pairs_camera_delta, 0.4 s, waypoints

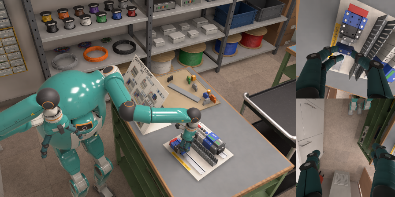R -327 174 1034, -2 74 67, 74 -44 51, 126, tips 0 -75 146, 12 74 147, -12 74 147. L 204 253 1418, -3 75 66, 61 -51 61, 21, tips 0 21 145, 12 -24 147, -12 -11 144. Base. Camera 1215, 2 -74 -67

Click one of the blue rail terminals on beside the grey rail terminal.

R: position x=+0 y=+0 z=+0 | L: position x=+0 y=+3 z=+2 rotation rx=+0.0 ry=+0.1 rz=+0.0 grip=-15 thumb thumb_x=+0 thumb_y=-8 thumb_z=-2 index index_x=+0 index_y=+14 index_z=-4 middle middle_x=+0 middle_y=+0 middle_z=+0
